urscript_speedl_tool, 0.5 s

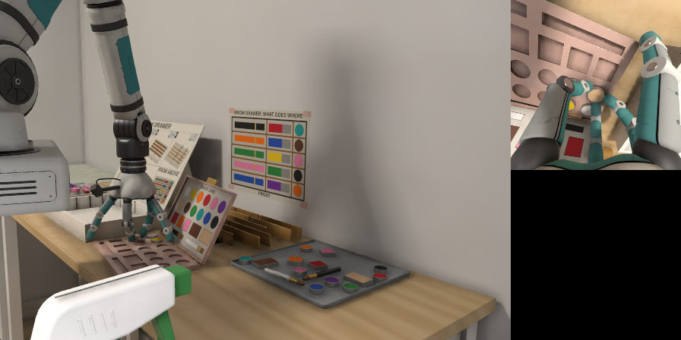R -283 320 1076, 0 100 0, 6 0 100, 26, tips 0 -21 147, 94 -31 143, 12 17 147, -12 17 147, -93 -30 143. Base. Camera 347, 0 15 99, 100 -2 0

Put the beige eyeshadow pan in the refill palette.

speedl(in_tool([-0.001, 0.001, -0.003, 0.00, 0.00, 0.00]), a=5)
rq_move(199)
set_thumb([0.000, -0.009, 0.000])
set_index([0.000, 0.000, 0.000])
set_middle([0.005, 0.006, 0.000])
set_ring([-0.006, 0.007, 0.000])
set_little([0.000, 0.000, 0.000])
set_base([0.000, 0.000, 0.000])
